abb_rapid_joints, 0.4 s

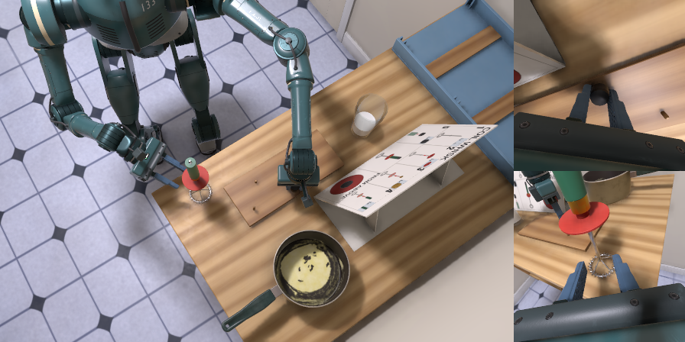R joints 31 8 -31 107 -141 67 -9, 524 43 87, 53 71 -47, 80 -60 -1, 42. L joints 95 37 -110 51 -76 80 -1, 598 363 24, -2 1 -100, -22 -97 0, 27. Torso joints 333. Base. Camera 980 149 1331, -32 8 -94, 21 98 1
T_ROB_R: MoveAbsJ [31.2,8.2,-31.0,107.5,-141.3,66.7,-8.7], vmax, fine, tool0;
T_ROB_R: g_MoveTo 41.5;
T_ROB_L: MoveAbsJ [95.0,37.3,-110.4,50.9,-75.9,80.2,-1.4], vmax, fine, tool0;
T_ROB_L: g_MoveTo 26.9;
Set_torso [332.6];
Set_base [0.0,0.0,0.0];

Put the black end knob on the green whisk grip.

T_ROB_R: MoveAbsJ [33.5,4.3,-33.3,100.4,-143.5,63.4,-9.4], vmax, fine, tool0;
T_ROB_L: MoveAbsJ [99.8,38.1,-109.7,54.9,-75.9,84.3,2.8], vmax, fine, tool0;
T_ROB_L: g_MoveTo 0.4;
